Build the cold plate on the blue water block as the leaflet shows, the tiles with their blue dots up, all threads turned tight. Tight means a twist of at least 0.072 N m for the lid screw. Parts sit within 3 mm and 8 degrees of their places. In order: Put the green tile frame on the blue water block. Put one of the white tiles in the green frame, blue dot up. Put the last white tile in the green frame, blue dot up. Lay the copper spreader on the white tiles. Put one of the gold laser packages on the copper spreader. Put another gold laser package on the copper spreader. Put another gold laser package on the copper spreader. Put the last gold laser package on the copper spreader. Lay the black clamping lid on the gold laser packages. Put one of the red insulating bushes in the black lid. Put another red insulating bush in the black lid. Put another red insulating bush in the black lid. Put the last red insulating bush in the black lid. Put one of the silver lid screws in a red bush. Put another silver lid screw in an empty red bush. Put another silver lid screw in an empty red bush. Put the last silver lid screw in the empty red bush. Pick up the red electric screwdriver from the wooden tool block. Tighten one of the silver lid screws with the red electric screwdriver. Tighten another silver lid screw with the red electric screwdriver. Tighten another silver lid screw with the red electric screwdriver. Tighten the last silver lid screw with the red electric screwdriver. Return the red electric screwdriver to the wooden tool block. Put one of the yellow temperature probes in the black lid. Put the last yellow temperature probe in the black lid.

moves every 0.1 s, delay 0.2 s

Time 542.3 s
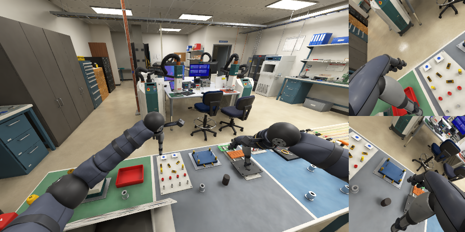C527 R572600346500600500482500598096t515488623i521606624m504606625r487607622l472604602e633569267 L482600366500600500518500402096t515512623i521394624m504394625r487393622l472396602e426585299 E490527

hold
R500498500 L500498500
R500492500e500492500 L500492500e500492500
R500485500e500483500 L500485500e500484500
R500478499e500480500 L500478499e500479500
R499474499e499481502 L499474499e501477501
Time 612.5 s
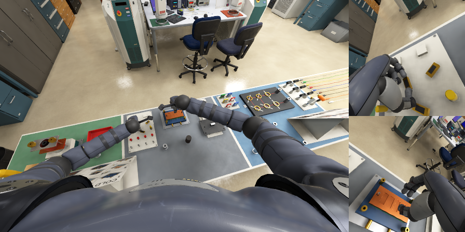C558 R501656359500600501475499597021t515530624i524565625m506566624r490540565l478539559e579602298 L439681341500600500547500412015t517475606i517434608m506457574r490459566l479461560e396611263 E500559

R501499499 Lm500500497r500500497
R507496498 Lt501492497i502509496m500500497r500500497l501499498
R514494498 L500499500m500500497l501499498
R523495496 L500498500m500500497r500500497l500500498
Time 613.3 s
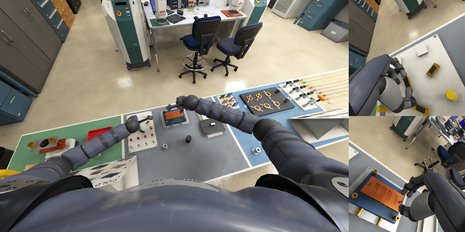C558 R515654356500600501476499597023t515528624i524566626m506566625r490540566l479539559e592600293 L439680341500600500547500412014t518474607i518434608m506457567r490460559l479460554e395611263 E500559

R551500490499501500500e541484479 L505461502e491489509
R552500490e539483477 L519461506499503500500m500499498r500499499l500499498e502495515
R551500490e536482475 L535468510498504500500e516503522
R552500490500501500500e534480474 L546481513498504501500e529509527
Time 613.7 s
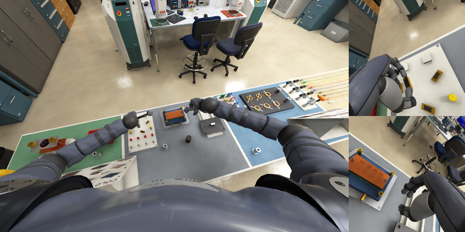C558 R537654352500600501477499597023t515528624i524566626m506566625r490540566l479539559e610594283 L443666342500600499545500410014t518474607i518434608m506456564r490459557l478459552e393608266 E500559

R552501490 L551494515498505501500m500499499r499499499e537511528
R550500491 L553500516498505501500e541510527
R546500491499501500500 L553500516498505500500
R541501492 L552499515498505500500
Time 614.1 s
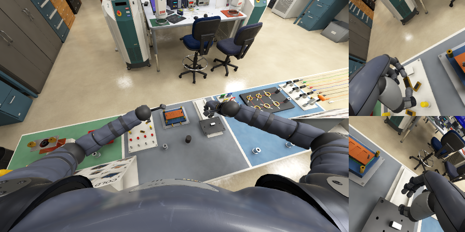C558 R559654347500600501477499597023t515528624i524566626m506566625r490540566l479539559e623584271 L464661348498600496538497408015t518474607i518434608m506455563r490458556l478458551e408612278 E500559

R536501493 L551500514499505500500
R531504494 L549500514499505500500
R525507495 L546500514499504500500e540495519
R516511497500501500500 L541500512499503500500e537493517
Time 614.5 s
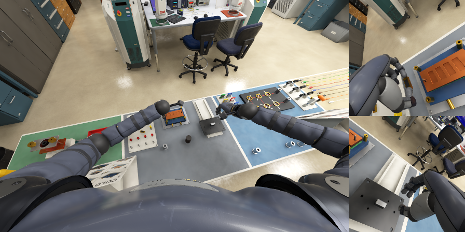C558 R575655344500600500478500598023t515528624i524566626m506566625r490540566l479539559e630577263 L486661355498600493531495405015t518474607i518434608m506455563r489457556l478458551e428613288 E500559

R507512499 L537501511499503500500e534493513
R502508499500500500500 L532504509500503500500
L527507508500502500500
L519512505500502500500
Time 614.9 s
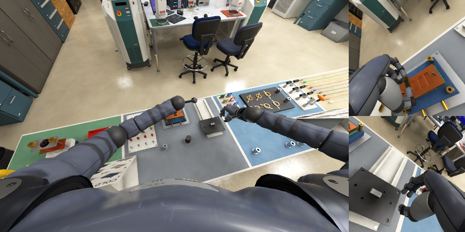C558 R580659343500600500479500598023t515528624i524566626m506566625r490540566l479539559e631577262 L503662359497600492527493404015t518474607i518434608m506455563r489457556l478458551e443610294 E500559

L511515503
L505515501
L501512500
L500507500
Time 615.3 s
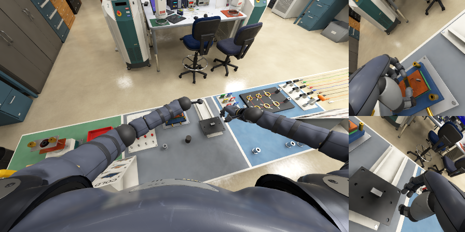C558 R580659343500600500479500598023t515528624i524566626m506566625r490540566l479539559e631577262 L509668361496600492525493403015t518474607i518434608m506455563r489457556l478458551e451610294 E500559

hold
hold
hold
L499501499499501501500e499497503
L498503499e498496505
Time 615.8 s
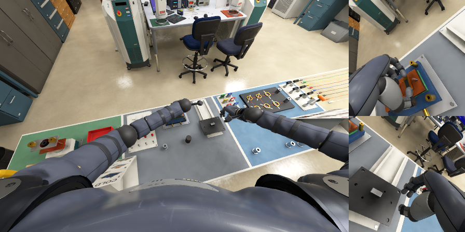C558 R580659343500600500479500598023t515528624i524566626m506566625r490540566l479539559e631577262 L509670361497600492525493403015t518474607i518434608m506455563r489457556l478458551e451610293 E500559

L499503500499501501500e498496505
L500503500e499496505
hold
L500500502
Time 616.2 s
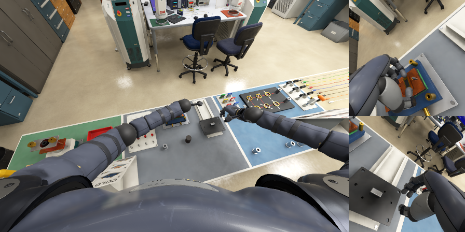C558 R580659343500600500479500598023t515528624i524566626m506566625r490540566l479539559e631577262 L509671361495599491524492403015t518474607i518434608m506455563r489457556l478458551e451608296 E500559

L500501501502500499500
L500501500505500497500
L499502499506500496500
L499502498505500497500
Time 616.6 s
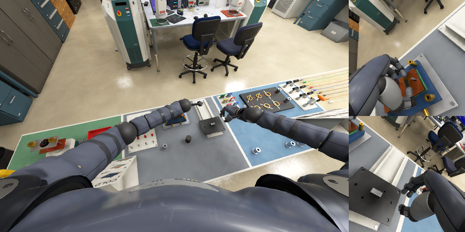C558 R580659343500600500479500598023t515528624i524566626m506566625r490540566l479539559e631577262 L509672361496600493524494403015t518474607i518434608m506455563r489457556l478458551e449609295 E500559

L499502499503500498500t499492496i501509497
hold
hold
L500500499t500494497i501507497
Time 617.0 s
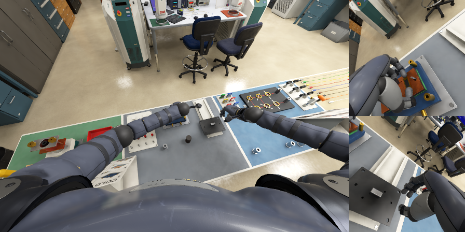C558 R580659343500600500479500598023t515528624i524566626m506566625r490540566l479539559e631577262 L509672361500600499523499403015t517474607i518434608m506455563r489457556l478458551e447610294 E500559

Lt500498499i500503499
L499499500t500501500i500499500
L499498500t500503500i500498500
L500492500t500504500i500496500
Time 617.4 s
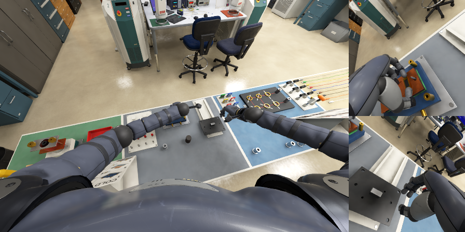C558 R580659343500600500479500598023t515528624i524566626m506566625r490540566l479539559e631577262 L509672361500600499523499403015t517474607i518434608m506455563r489457556l478458551e447610293 E500559

L498488500500501500500t499506500i499493499m500501503r500501502l500501501
L485489497500505500500t499504500m500501506r501503503l501502505
L472492493500509500500r500502506l500501504
L464496491500513500500m500500506r500501504l501502504e452498494
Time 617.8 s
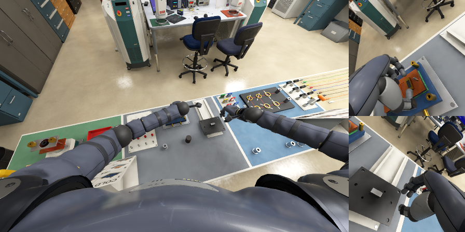C558 R580659343500600500479500598023t515528624i524566626m506566625r490540566l479539559e631577262 L508669361500600499522499402022t517479607i517428608m506455564r490458557l478459551e442610294 E500559

L464499491500516500500m500500506r500500503l501501505e450495493
L465501491500517500500r500500502l501501504e452493492
L468501491500517500500r500500502
L469500492499517499500m500500501r500500502
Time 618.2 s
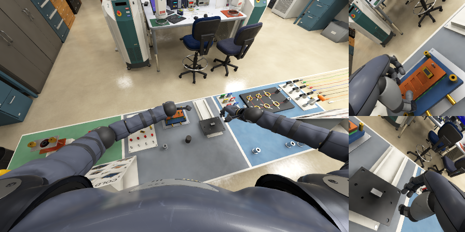C558 R580659343500600500479500598023t515528624i524566626m506566625r490540566l479539559e631577262 L493667357499600500501500400024t516480607i517426607m506456572r490460562l479461557e422609291 E500559

L470500492499517499500r500500502l500500501
L469499492500517500500r500500502
L468500492500517500500r500500502
L468500493500517499500
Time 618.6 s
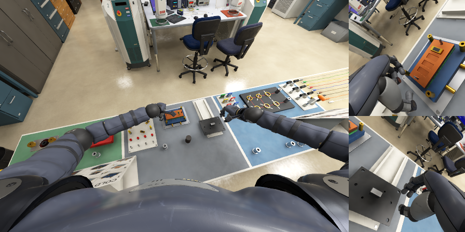C558 R580659343500600500479500598023t515528624i524566626m506566625r490540566l479539559e631577262 L479667354500600500475500403024t516480607i517426607m506456574r490460564l479461559e404603286 E500559

L468500493500517499500e469475493
L468501492500516500500
L469503492500514500500
L474508493499512500500
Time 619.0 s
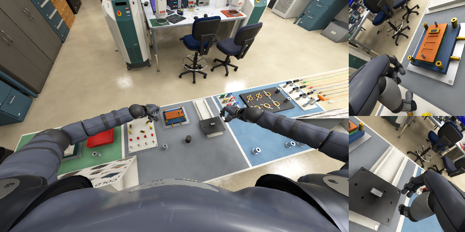C558 R580659343500600500479500598023t515528624i524566626m506566625r490540566l479539559e631577262 L465668350500600500451500413024t516480607i517426607m506456574r490460566l478461560e390593282 E500559

L480511495499510500500
L488513497500506500500
L495512499
L500508499
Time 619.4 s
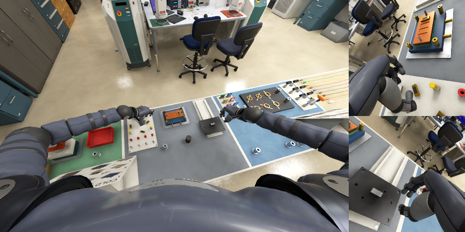C558 R580659343500600500479500598023t515528624i524566626m506566625r490540566l479539559e631577262 L455671348500600500437500422024t516480607i517426607m506456574r490460566l478461560e386588281 E500559

hold
hold
hold
L500506500
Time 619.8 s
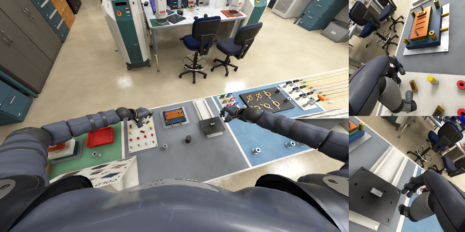C558 R580659343500600500479500598023t515528624i524566626m506566625r490540566l479539559e631577262 L454674348500600500437500423024t516480607i517426607m506456574r490460566l478461560e386589281 E500559

L499512500
L499514500500501499500
L500513500
L500511500500500500500
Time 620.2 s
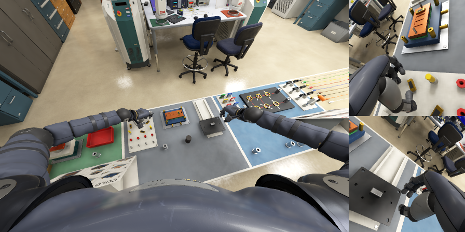C558 R580659343500600500479500598023t515528624i524566626m506566625r490540566l479539559e631577262 L454678348500600500436500423024t516480607i517426607m506456574r490460566l478461560e387591281 E500559

L500508499
L500504500
hold
hold
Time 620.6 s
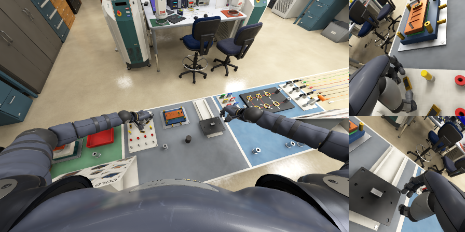C558 R580659343500600500479500598023t515528624i524566626m506566625r490540566l479539559e631577262 L454682348500600500436500423024t516480607i517426607m506456574r490460566l478461560e389593282 E500559

L500500500
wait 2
Lt501494499i500505500
hold
Lt501495500
Li500505500
hold
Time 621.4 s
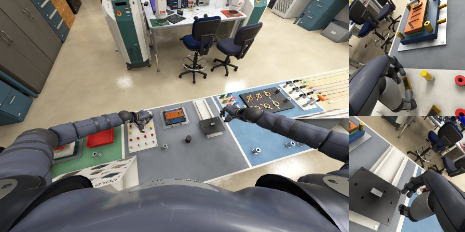C558 R580659343500600500479500598023t515528624i524566626m506566625r490540566l479539559e631577262 L454682348500600500436500423018t517476606i517430607m506456574r490460566l478461560e389593282 E500559

Lt500502500i500502500
Lt500500499i500502499r500500499
Lt500497499i501504499m500500498r500499498l501499498
Lt500496499i501504499m500500497r500500497l501500497
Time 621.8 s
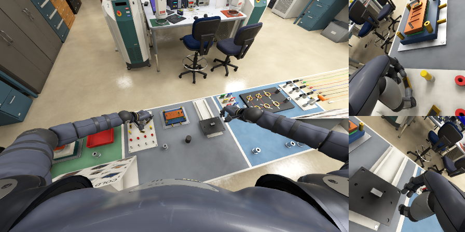C558 R580659343500600500479500598023t515528624i524566626m506566625r490540566l479539559e631577262 L454682348500600500436500423016t517476606i517434607m506456574r490460566l478461560e389593282 E500559

L500499500t500495499i501505499m500500497r500500497
L500498500t501494498i501507498m500500497r500500497l500500497
L500497500t501493497i501508497m500500497r500500497
L500495500t500492497m500500497r500500497l500499498
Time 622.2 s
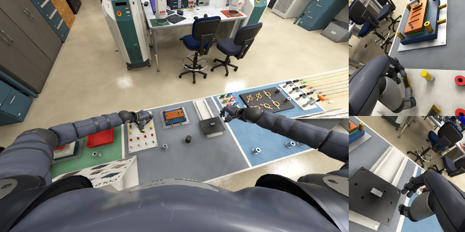C558 R580659343500600500479500598023t515528624i524566626m506566625r490540566l479539559e631577262 L454681348500600500436500423015t517474607i518434608m506456570r490460562l479461556e389592282 E500559

L500492500i501509496m500500497r500500497l501499498
L500484500500498500500
L501471500499494500500m500500497r500499498l500499498
L507464501499489501500
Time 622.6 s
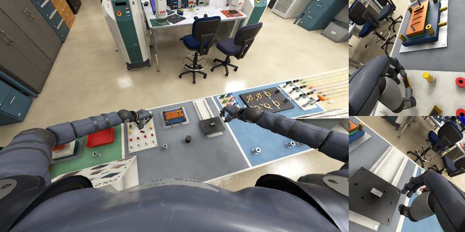C558 R580659343500600500479500598023t515528624i524566626m506566625r490540566l479539559e631577262 L454677348500600500437500422015t517474607i517434608m506456567r490460559l479460554e387591281 E500559

L516465504499486502500e502500503
L525474507499484501500m500499498r500499498l500499498e513508510
L532484509499482501500e523516514
L535494509498482502500
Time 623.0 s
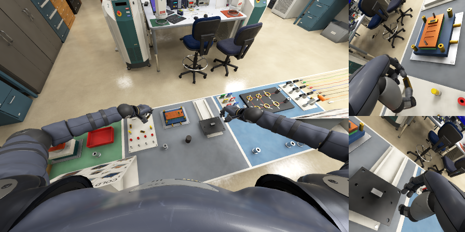C558 R580659343500600500479500598023t515528624i524566626m506566625r490540566l479539559e631577262 L460663350499600499454498411015t517474607i517434608m507456564r490459558l478459552e388591282 E500559

L536498509499483502500m500500499r499499499
L535500508499483502500
L535501508499483501500
L535500509499483501500
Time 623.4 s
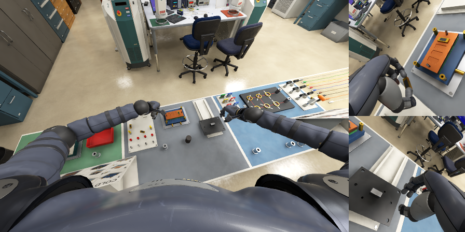C558 R580659343500600500479500598023t515528624i524566626m506566625r490540566l479539559e631577262 L476661353497600496479495402015t517474607i517434608m507455563r490458556l478458551e403600288 E500559

L535500509499483502500e545509516
L535500509499484502500
L533501508499486502500
L530504507500487501500
